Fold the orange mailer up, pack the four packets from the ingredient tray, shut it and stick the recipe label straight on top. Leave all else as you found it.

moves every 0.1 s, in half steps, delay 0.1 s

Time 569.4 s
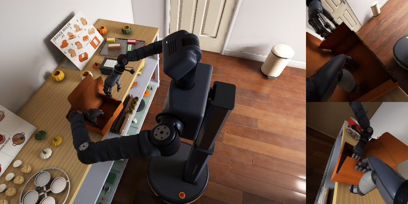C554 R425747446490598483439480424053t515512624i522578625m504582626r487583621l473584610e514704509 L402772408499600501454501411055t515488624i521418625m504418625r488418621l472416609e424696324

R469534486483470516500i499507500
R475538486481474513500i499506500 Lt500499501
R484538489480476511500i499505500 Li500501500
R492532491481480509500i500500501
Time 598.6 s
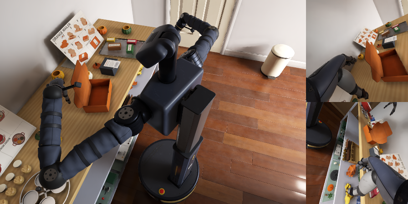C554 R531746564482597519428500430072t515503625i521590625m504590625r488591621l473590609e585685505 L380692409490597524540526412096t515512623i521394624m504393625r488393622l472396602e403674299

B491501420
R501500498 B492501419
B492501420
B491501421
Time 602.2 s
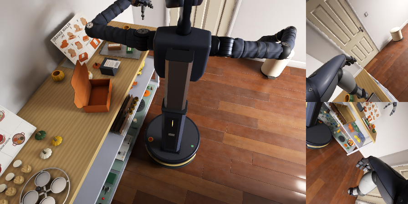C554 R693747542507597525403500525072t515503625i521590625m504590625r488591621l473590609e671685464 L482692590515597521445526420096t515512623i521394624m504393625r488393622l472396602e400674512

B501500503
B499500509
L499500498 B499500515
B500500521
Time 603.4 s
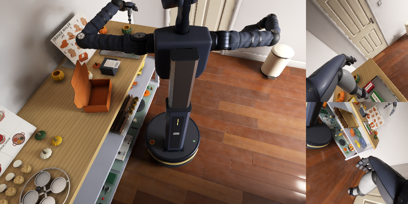C554 R670746577501597526400500503072t515503625i521590625m504590625r488591621l473590609e666685497 L454692577510597524464526410096t515512623i521394624m504393625r488393622l472396602e392674483

R498498499 B500500563
B500500567
B500500570
B500500572
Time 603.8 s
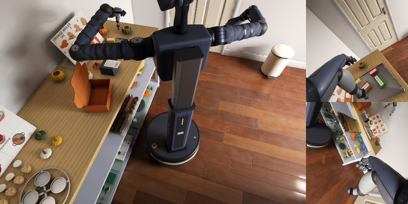C554 R644746602496597526401500483072t515503625i521590625m504590625r488591621l473590609e656685522 L432692559505597526483526405096t515512623i521394624m504393625r488393622l472396602e389674456

L499500498 B500500575
B500500578
B500500580
B500500581
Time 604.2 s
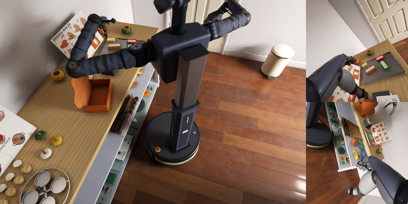C554 R608746625490597524408500461072t515503625i521590625m504590625r488591621l473590609e638685550 L411692534499597526505526404096t515512623i521394624m504393625r488393622l472396602e394674423

B500500582
R500500500 B500500583
B500500584
B499500584
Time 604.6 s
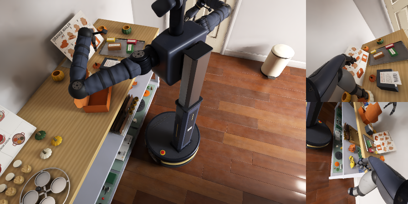C554 R563746639484597521421500439072t515503625i521590625m504590625r488591621l473590609e611685574 L396692501492597525529526408096t515512623i521394624m504393625r488393622l472396602e408674390

B499500584
B500500583
B500500581
B500500579
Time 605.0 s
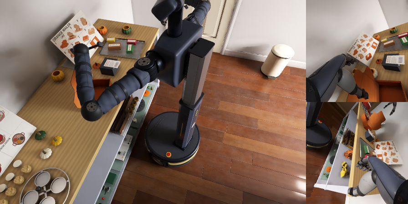C554 R516746641479597516439500420072t515503625i521590625m504590625r488591621l473590609e579685591 L390692465486597522552526419096t515512623i521394624m504393625r488393622l472396602e430674360

R500500500 B500500578
B500500576
B500500573
L500500500 B500500569
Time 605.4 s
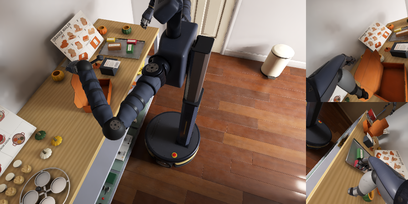C554 R472746632476597510460500408072t515503625i521590625m504590625r488591621l473590609e546685599 L393692431481597518570526434096t515512623i521394624m504393625r488393622l472396602e457674339

B500500566
B500500563
R502500501 B500500559
B500500554
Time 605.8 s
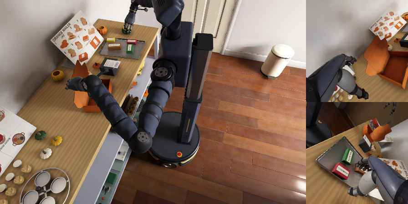C554 R438746616475597505480500402072t515503625i521590625m504590625r488591621l473590609e516685599 L401692403478597514582526450096t515512623i521394624m504393625r488393622l472396602e483674326

B500500550
B500500545
L499500502 B500500540
R501500502 B500500535
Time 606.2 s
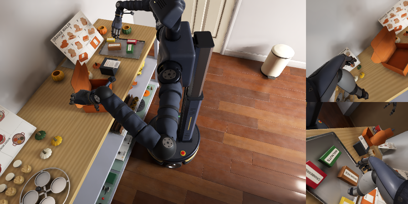C554 R414746600474597501496500400072t515503625i521590625m504590625r488591621l473590609e495685595 L412692383476597510589526463096t515512623i521394624m504393625r488393622l472396602e505674320

B500500530
B500500525
B500500519
R502500501 L499500502 B500500514
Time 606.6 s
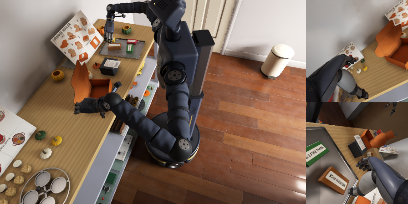C554 R401746588474597499506500400072t515503625i521590625m504590625r488591621l473590609e482685591 L420692372475597508592526472096t515512623i521394624m504393625r488393622l472396602e518674318

R503500503 L499500504 B500500508
R501500502
hold
hold
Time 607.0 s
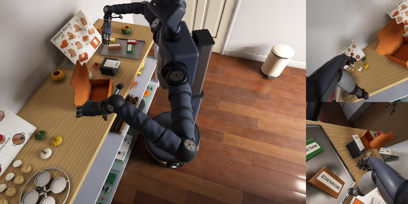C554 R398746585474597498508500400072t515503625i521590625m504590625r488591621l473590609e478685590 L422692370475597507593526475096t515512623i521394624m504393625r488393622l472396602e521674318

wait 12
L501500498
hold
hold
hold
hold
L499500502
hold
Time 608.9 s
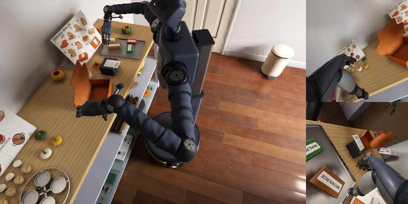C554 R398746585474597498508500400072t515503625i521590625m504590625r488591621l473590609e478685590 L422692370475597507593526475096t515512623i521394624m504393625r488393622l472396602e521674318

hold
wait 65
R521520527500504500500
R541542550500508500500
R539550549500508500500
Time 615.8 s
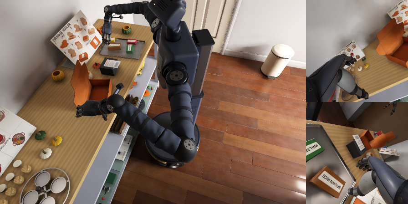C554 R400748587474597498507500400072t515503625i521590625m504590625r488591621l473590609e479685590 L422692370475597507593526475096t515512623i521394624m504393625r488393622l472396602e521674318

R526550533
R511552514 L501500498
R501554502
R500550500
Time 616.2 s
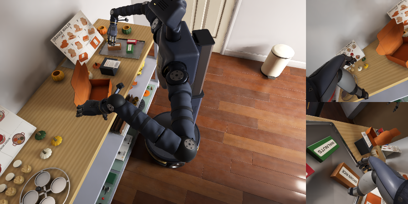C554 R406759595474597499504500400072t515503625i521590625m504590625r488591621l473590609e481687590 L422692370475597507593526475096t515512623i521394624m504393625r488393622l472396602e521674318

R502542501500502500500
R502532501
R502522501
R500512500 L500500500
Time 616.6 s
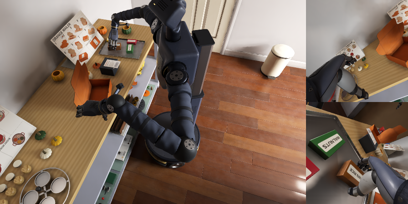C554 R406769595474597499503500400072t515503625i521590625m504590625r488591621l473590609e478692588 L422692370475597507593526475096t515512623i521394624m504393625r488393622l472396602e521674318

hold
hold
hold
hold
hold
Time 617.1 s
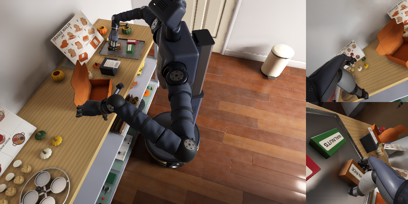C554 R406771595474597499503500400072t515503625i521590625m504590625r488591621l473590609e478693588 L422692370475597507593526475096t515512623i521394624m504393625r488393622l472396602e521674318

Rt500508500i500491500m500492500r500491500l500496500
Rt500511500i500488500m500488500r500488500
Rt500506500i501500500m500494500r500494500l499497500 L500500500
Rt500504500i500499500m500500499r500496500l499497499
Rt501512499i500495500m500500499r500498500
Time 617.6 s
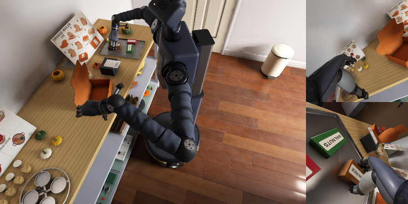C554 R406771595474597499503500400057t515510625i521582625m504581625r488581621l474583611e478693588 L422692370475597507593526475096t515512623i521394624m504393625r488393622l472396602e521674318

Rt501520497i499488499m500497499r500497500
R500488500m500496500
R501468498t501521497i500487499m500492500r500496500l500496500
R500436500i500486498
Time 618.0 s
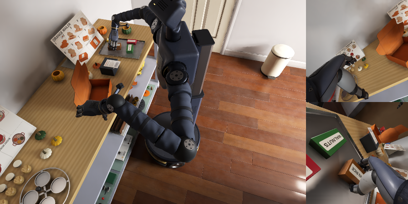C554 R406770595474597499503500400053t516514624i521582625m504582625r488582622l473581609e478692588 L422692370475597507593526475096t515512623i521394624m504393625r488393622l472396602e521674318

R502400501t500521497m500492499
R501396496
R502426488i500488499m500494499
R500458466t499521497
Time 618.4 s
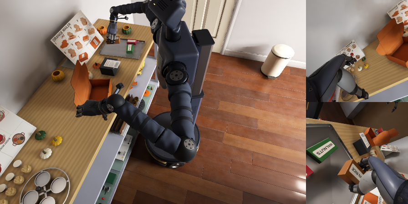C554 R406752595474597499503500400053t516513625i521580625m504581625r487580622l473577610e483683591 L422692370475597507593526475096t515512623i521394624m504393625r488393622l472396602e521674318

R501478435t499520497i500489499
R502488402t499519497m500495499
R504490376
R505492366t499519497i500490499
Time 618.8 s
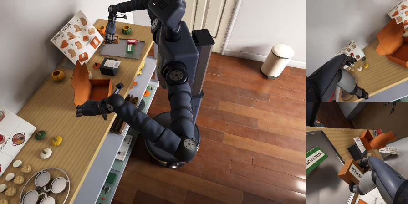C554 R406746581474597500503500400053t516513625i521581625m504581625r487581622l473577610e488677593 L422692370475597507593526475096t515512623i521394624m504393625r488393622l472396602e521674318

R504494368
R503496378
R505498387
R505498393
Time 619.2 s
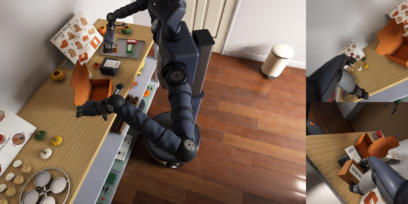C554 R407745552474597500503501400053t516513625i521581625m504581625r487581622l473577610e489676593 L422692370475597507593526475096t515512623i521394624m504393625r488393622l472396602e521674318

R507498393
R505498393
R503498392t498518497e458534485
R498498395
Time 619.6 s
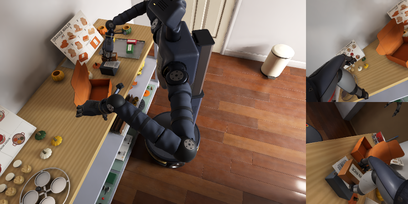C554 R409745528474597500503500400053t516513625i521581625m504581625r487581622l473577610e484682592 L422692370475597507593526475096t515512623i521394624m504393625r488393622l472396602e521674318

R489498397
R485500395
R484498395t499520497
R483498397
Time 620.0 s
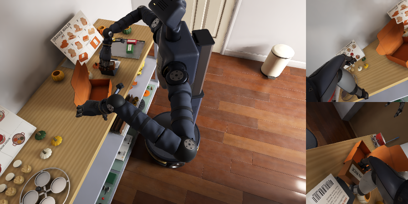C554 R407745505474597499503500400053t515512624i521580625m504581625r487581622l473577610e471693585 L422692370475597507593526475096t515512623i521394624m504393625r488393622l472396602e521674318

R482498399e429538443
R481498398e428532434
R477496397e430530427
R475498396e434526422
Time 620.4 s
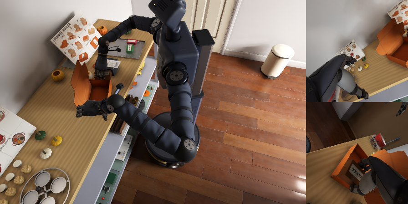C554 R403745482474597500503500400053t515513624i521580625m504581625r487581622l473577610e455702572 L422692370475597507593526475096t515512623i521394624m504393625r488393622l472396602e521675318

R472498398
R470498399
R465498400
R471498422
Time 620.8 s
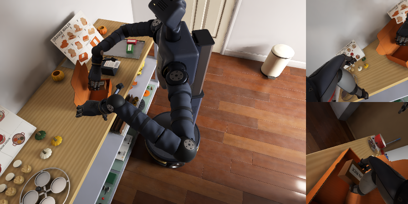C554 R396745459475597500503500400053t515513624i521580625m504581625r487581622l473577610e441707553 L422692370475597507593526475096t515512623i521394624m504393625r488393622l472396602e521674318

R488498465
hold
hold
hold
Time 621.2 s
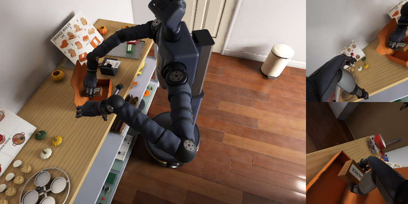C554 R393745448474597500503500400053t515513624i521580625m504581625r487581622l473577610e436708543 L422692369475597507593526475096t515512623i521394624m504393625r488393622l472396602e521674318

R500498500
hold
R499498496
hold
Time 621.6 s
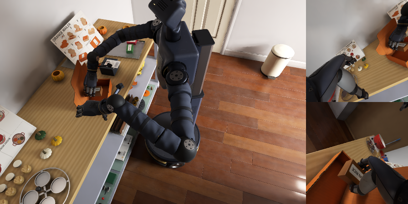C554 R393745448474597499503500400053t515513624i521580625m504581625r487581622l473577610e436708543 L422692370475597507593526475096t515512623i521394624m504393625r488393622l472396602e521674318

hold
R501498502
hold
R500498500
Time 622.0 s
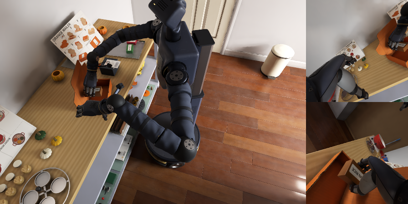C554 R393745448474597499503500400053t515513624i521580625m504581625r487581622l473577610e436708543 L422692370475597507593526475096t515512623i521394624m504393625r488393622l472396602e521674318

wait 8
Rm501494499r501496499l499499500
hold
hold
hold
hold
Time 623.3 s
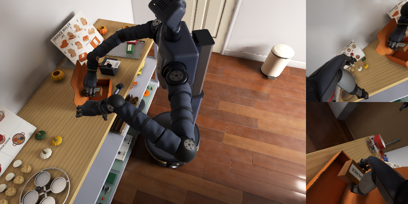C554 R393745448474597499503500400053t515513625i521580625m505581625r488581622l472577610e436708543 L422692370475597507593526475096t515512623i521394624m504393625r488393622l472396602e521674318

hold
Rt500519498i499490499r500497500
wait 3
Rt500519497m500494498l501500500
hold
hold
Rt500520497i500489499
hold
R502508501
R502530499
R501548498
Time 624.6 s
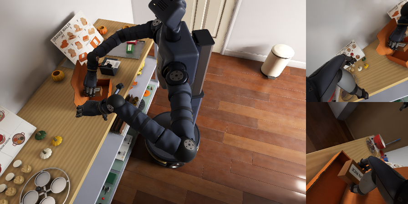C554 R393745448474597499503500400053t515513625i521580626m505581625r488581622l473577610e436708543 L422692370475597507593526475096t515512623i521394624m504393625r488393622l472396602e521674318

R501556498
R500562500
R500562500
R500556500
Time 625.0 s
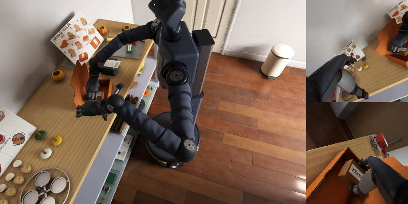C554 R393758448474597499503500400053t515513625i521580626m505581625r488581622l473577610e439714542 L422692370475597507593526475096t515512623i521394624m504393625r488393622l472396602e521674318

R502546501
R502534501
R500522500
R502514501
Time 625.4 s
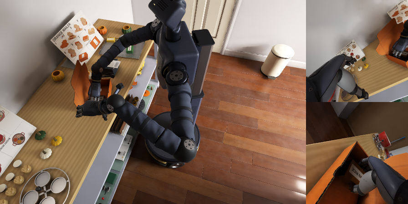C554 R393768448474597499503500400053t515513625i521580626m505581625r488581622l473577610e441718541 L422692370475597507593526475096t515512623i521394624m504393625r488393622l472396602e521674318

R502506501
hold
hold
hold
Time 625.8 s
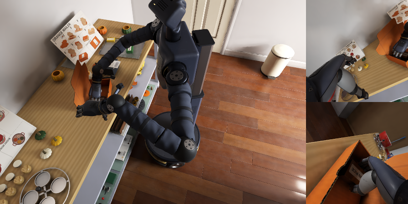C554 R393771448474597499503500400053t515513625i521580626m505581625r488581622l473577610e441719540 L422692370475597507593526475096t515512623i521394624m504393625r488393622l472396602e521674318

hold
Rt501520497m499494499l501500500
R501498502
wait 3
R500500500t501517498i500491499m500495499
Rt500507500i500496500m500498500r500499500
Rt500499500i500501500m500501500r500501500l500501500
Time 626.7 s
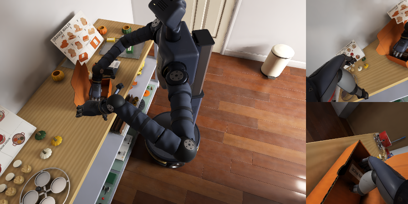C554 R393771448474597499503500400053t515513625i521580626m504581625r488581622l473577610e441719541 L422692370475597507593526475096t515512623i521394624m504393625r488393622l472396602e521674318

Rt500498500i500502500m500502500r500502500l500502500
Rt500497500i500503500m500503500r500503500l500504500
Rt500497500i500504500m500504500r500504500l500504500
Rt500493500i500507500m500506500r500507500l500511499
Rt500495500i500505500l500510499
hold
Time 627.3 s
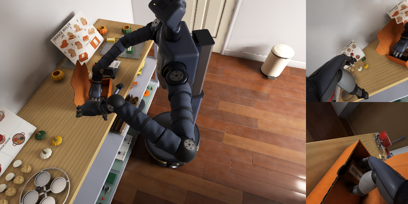C554 R393771448474597499503500400065t515507625i521586626m504586625r488586622l473584610e441719541 L422692370475597507593526475096t515512623i521394624m504393625r488393622l472396602e521674318

hold
hold
R500482500
R500460500l500501500
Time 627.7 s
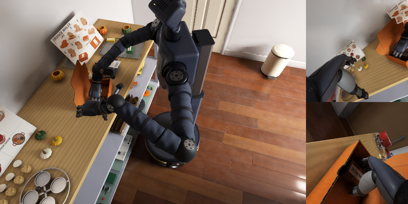C554 R393770448474597499503500400070t515504625i521589626m504589625r488590622l473591609e441719541 L422692370475597507593526475096t515512623i521394624m504393625r488393622l472396602e521674318

R500424500e483466509
R502394501e476450511
R501400502
R501426502
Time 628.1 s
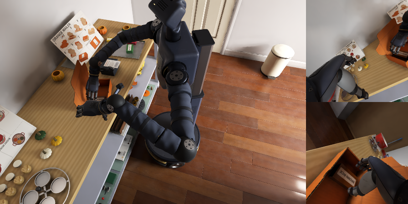C554 R393752448474596499503500400070t515504625i521589626m504589625r488590622l473591609e438712543 L422692370475597507593526475096t515512623i521394624m504393625r488393622l472396602e521674318

R512460510501502496500
R524486524500504494500
R542498542498506493500
R556500557498510491500
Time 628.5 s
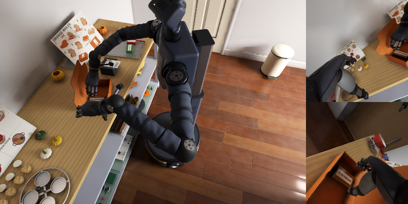C554 R397744452477597500501500400070t515504625i521589626m504589625r488590622l473591609e437708546 L422692370475597507593526475096t515512623i521394624m504393625r488393622l472396602e521674318

R569500571500512487500
R578500582498514487500
R583500592498516485500
R587502599498518485500
